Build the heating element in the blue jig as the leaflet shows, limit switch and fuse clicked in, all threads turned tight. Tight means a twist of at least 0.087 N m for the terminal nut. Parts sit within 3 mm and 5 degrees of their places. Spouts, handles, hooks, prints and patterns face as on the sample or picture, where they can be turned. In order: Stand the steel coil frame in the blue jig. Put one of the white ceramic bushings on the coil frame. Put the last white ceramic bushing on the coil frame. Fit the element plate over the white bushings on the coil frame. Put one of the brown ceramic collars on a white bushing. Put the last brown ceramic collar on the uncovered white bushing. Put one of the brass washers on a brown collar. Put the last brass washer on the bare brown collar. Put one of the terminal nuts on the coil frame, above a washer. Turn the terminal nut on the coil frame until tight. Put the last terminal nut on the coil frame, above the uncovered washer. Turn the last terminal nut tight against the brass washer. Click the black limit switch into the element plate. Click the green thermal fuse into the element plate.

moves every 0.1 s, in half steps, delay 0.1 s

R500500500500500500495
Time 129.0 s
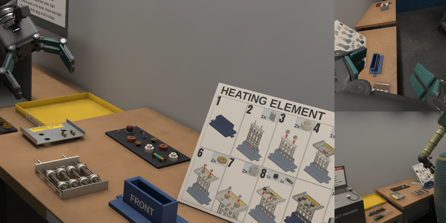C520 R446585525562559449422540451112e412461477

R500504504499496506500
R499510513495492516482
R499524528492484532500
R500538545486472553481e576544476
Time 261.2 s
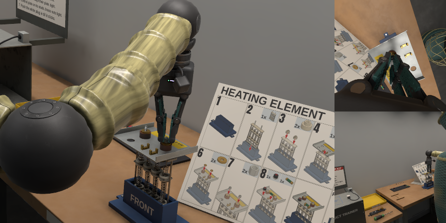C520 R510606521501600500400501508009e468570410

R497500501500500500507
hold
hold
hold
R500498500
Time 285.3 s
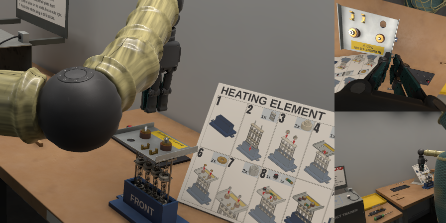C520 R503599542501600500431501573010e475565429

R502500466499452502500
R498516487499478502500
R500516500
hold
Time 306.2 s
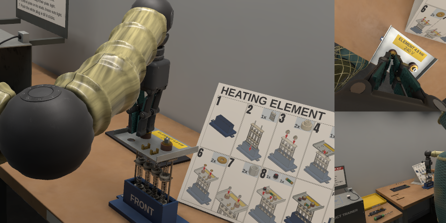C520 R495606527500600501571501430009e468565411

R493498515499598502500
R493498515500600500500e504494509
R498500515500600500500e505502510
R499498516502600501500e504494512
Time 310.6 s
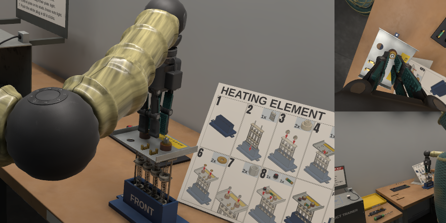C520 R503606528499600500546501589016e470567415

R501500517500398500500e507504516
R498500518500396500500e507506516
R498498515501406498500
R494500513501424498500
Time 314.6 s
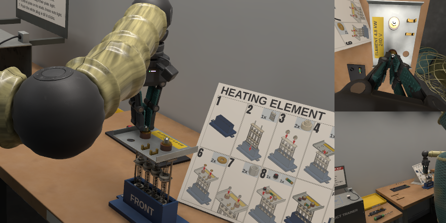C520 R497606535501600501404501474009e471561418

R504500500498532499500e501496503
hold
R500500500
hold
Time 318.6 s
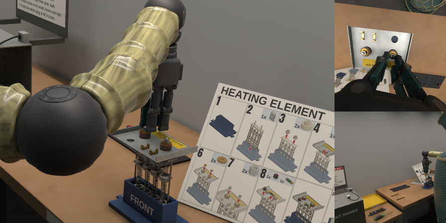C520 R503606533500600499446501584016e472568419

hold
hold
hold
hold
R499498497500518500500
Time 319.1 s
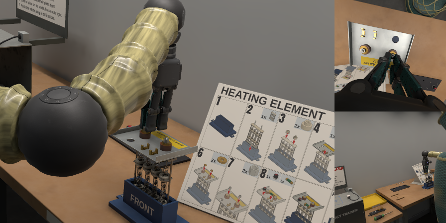C520 R503606533500600499445501583009e472569419

R501498494500542500500
R502498489498568499500
R502498485497590501500e496500491
R501498484499600502500e496504488
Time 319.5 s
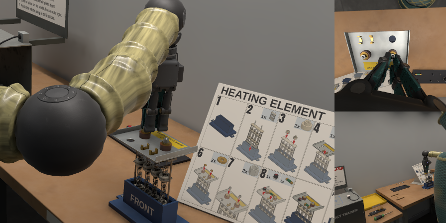C520 R503606531500600499481501598009e471568417

R498498485499602502500e493496484
R495498485499602502500e493496484
R491498485499600502500e493500484
R489498488499600502500e493496484
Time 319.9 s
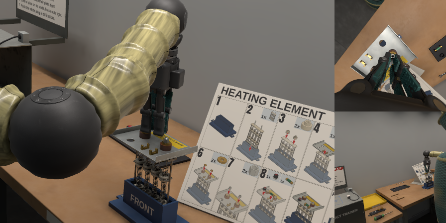C520 R503606527499600500554501584009e469568414

R486498492497600501500e493496484
R485498493497600501500e494496487
R484498495499600502500e494496487
R485498498499598502500e496496491
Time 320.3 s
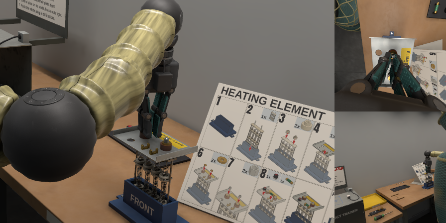C520 R500606525499600500597501524009e468567411

R483498501499596502500e497496493
R482500506500594500500e498494496
R484498507500596500500e500500500
R488498509499598502500
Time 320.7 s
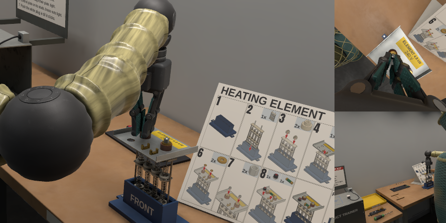C520 R496606526500600501589501453009e468566411

R488498511499596502500
R490498513499596502500
R493500515499598502500e504494509
R497500517500600500500e506502513
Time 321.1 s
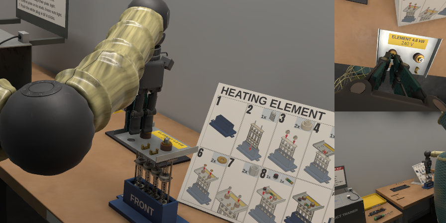C520 R494606528500600501535501406009e469564412

R499500516500602500500
R502500515500602500500
R505500515500600500500
R508500514500600500500e504494512
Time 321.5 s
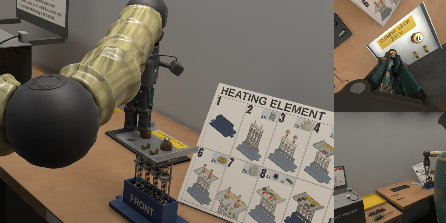C520 R494606532501600501461501408009e470562415

R511500512500602500500e504498512
R514500508499604502500e504496512
R515500507499598502500e504496509
R511500505500580500500e503498507
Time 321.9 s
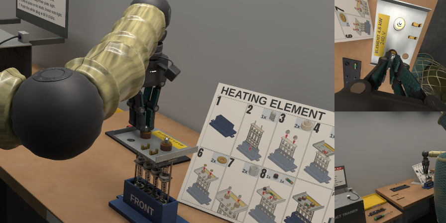C520 R497606534500600500408501461009e471562418

R508500503498556499500
R503500499498528499500
R500500500
R498500499500502500500
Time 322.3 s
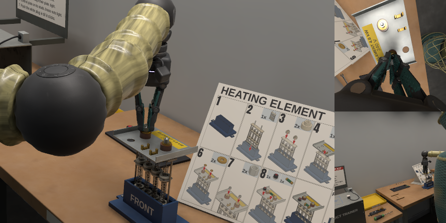C520 R498606535501600500400501493009e471561419

hold
R500500500500502500510
R500500500500500500507
R500500500500500500500
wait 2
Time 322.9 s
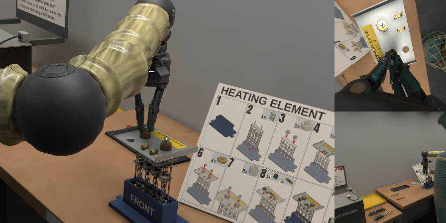C520 R498606535501600500400501494009e471561419

hold
hold
hold
R497498501500494500500
R494498501500476500500
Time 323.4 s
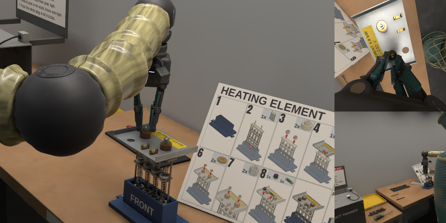C520 R498606535501600500400501493017e471561419

R491498499500452500500
R488500497500428500500
R485500493501414498500e496508488
R486500492501410498500e496512488
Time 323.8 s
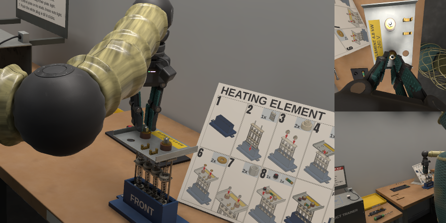C520 R497606534501600500412501453017e470562417

R489500491500416500500e496508488
R494498491500432500500e496504491
R496498495500454500500e498506492
R497498498500478500500
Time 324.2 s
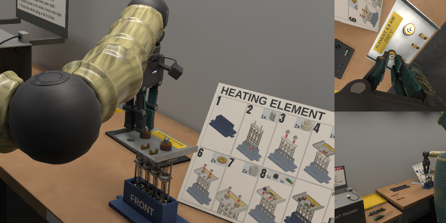C520 R495606532501600501450501413017e470563415

R497500501500494500484
R499500502
hold
hold
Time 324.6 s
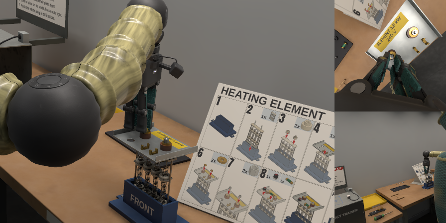C520 R495606532501600501456501410010e470563415

R499498502500506500500
R501498503500518500500
R501498506500532500500
R503498507500550500500
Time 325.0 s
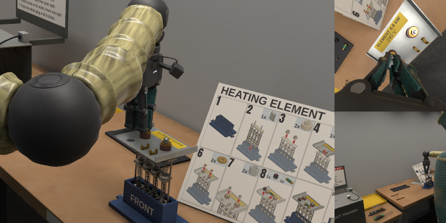C520 R495606532501600501451501413009e470563415

R505498508500556500500
R503498507500546500500e503502507
R502498504500532500500
hold
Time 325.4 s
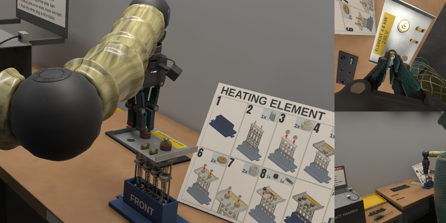C520 R496606534501600501422501437010e470562417

hold
hold
hold
R500498500500502500510
R500498500500502500508
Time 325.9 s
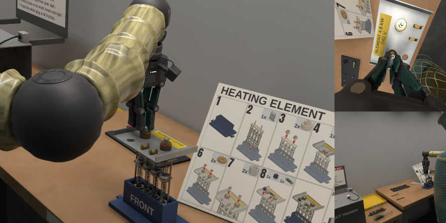C520 R496606534501600501420501440013e470562417

hold
R497500501
R497494501
R499478502
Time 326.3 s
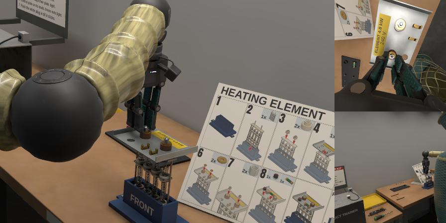C520 R496606534501600501420501441019e470562417

R500462507498496499500
R498452522499490497500
R495460542501482494500
R495486558504474490500
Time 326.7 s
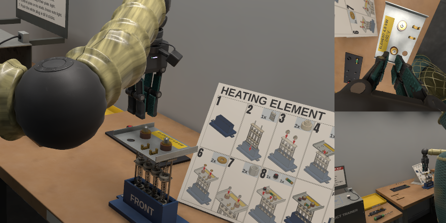C520 R496597538503600501424503435019e471558421

R496512568505468489503e515504547
R494524574505466489500e516510550
R494524574505466489500e516514550
R492522573505466489500
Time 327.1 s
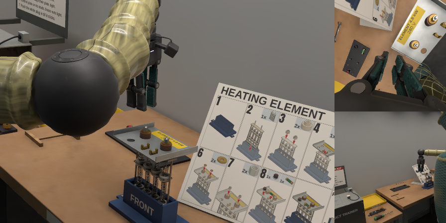C520 R495601553510599506443510418022e475559432

R492524573506466487500
R494526574506466487500
R495526572505466489503
R494524574505466489500
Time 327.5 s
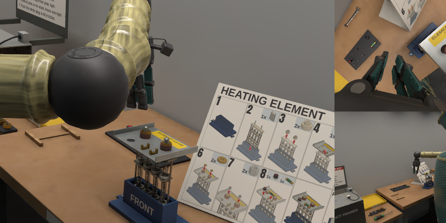C520 R494606569516598512467517407025e477561444

R494524574506466487500e508514552
R494524574504466486500e507518549
R494524571502468485500e506516551
R494524574502468485500
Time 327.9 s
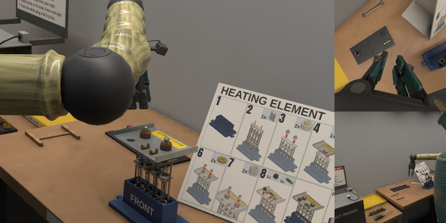C520 R493611585522596518493520402025e479564455

R494526574502466485503
R494526574501468484500
R495524572500468481500
R492524573500468481500
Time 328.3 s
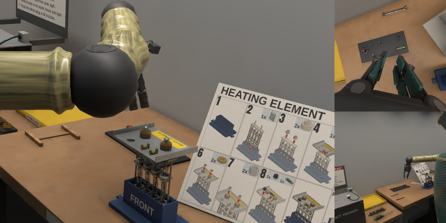C520 R492617602528593524520519404028e479565468

R494524571500468481500e498512553
R495524572500470481500e497516554
R495524572497470482500
R494524574497468482500
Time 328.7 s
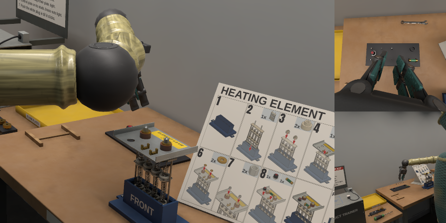C520 R491622617533590530544513411028e479567481

R494524574500468481500
R494524571500470481500
R496528568500470481500
R494536562499472483500
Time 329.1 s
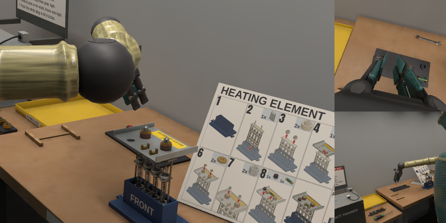C520 R490628633538585536565504424028e477569493

R496538549500480488500
R499536525501488494500
R500530507
R502514501501500498500
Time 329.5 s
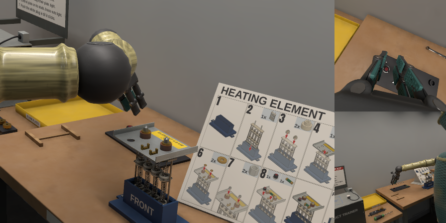C520 R489636640538583540573500431028e475572499

R500504500
hold
hold
R500512500e501516498
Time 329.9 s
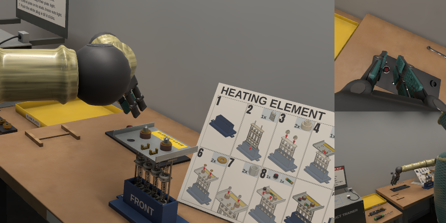C520 R489636640539583540572500431028e475572499

R497526501
R497534501
R499532502
R500528500
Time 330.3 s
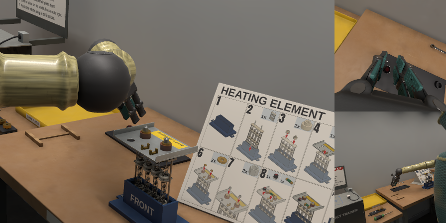C520 R489643640539583540572500431028e475577499

R500522500
R498516499
R497512501
hold
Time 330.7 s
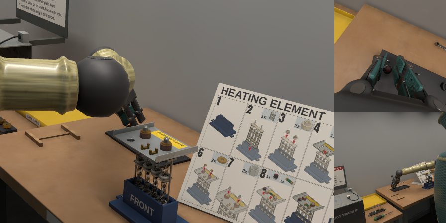C520 R489647640539583540572500431028e475579499

hold
R500500500500498500486
hold
hold
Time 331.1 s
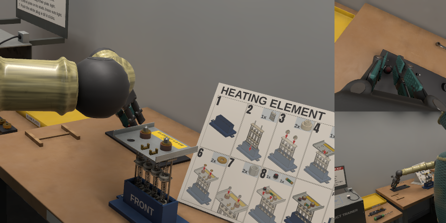C520 R489647640538583540573500432020e475579499

hold
hold
R498500499500500500492
hold
hold
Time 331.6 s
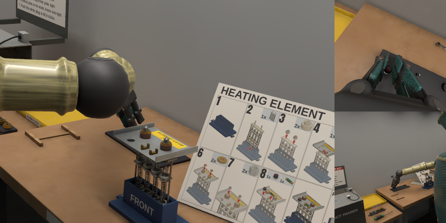C520 R489647640538583541573500432020e475579499

hold
R500482500
R501464498
R502444489
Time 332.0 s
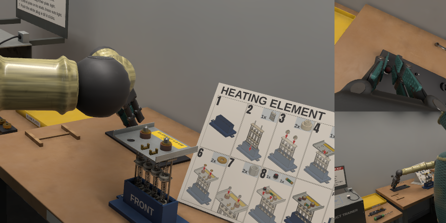C520 R489643640538583541573500432020e475577499

R501434475
R504436448500502500500
R508444423e515470422
R507454408e515476408
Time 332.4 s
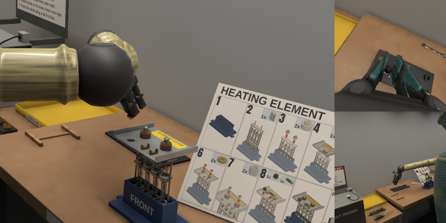C520 R490632632539583540572499431020e477570492

R508458404e511478406
R507460401e507478401
R507462401e504484399
R510464400497502501500
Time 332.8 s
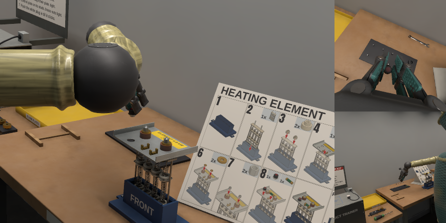C520 R491621608539583541572500431020e480565466

R510464400
R507462401
R507460401
R508462399500502500500e482492400
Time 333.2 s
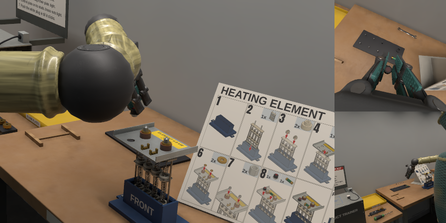C520 R493613586539583540572499430020e477560444

R509464402
R509464402
R509462402
R507460401
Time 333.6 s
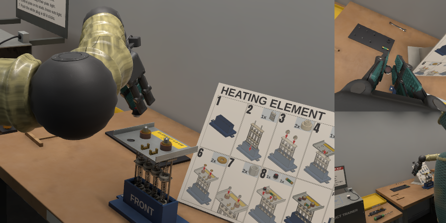C520 R495605565540582540571499430020e472558422

R508462399499502502500e461502403
R510462400e458504408
R509464402e454502411
R507466405e453504417
